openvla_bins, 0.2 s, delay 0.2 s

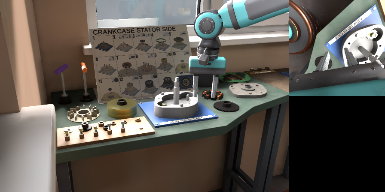R 199 -8 882, 0 93 36, -99 -5 12, 48. Base. Camera 396, -1 -93 -36

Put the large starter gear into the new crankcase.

153 127 147 128 127 127 110 128 128 128
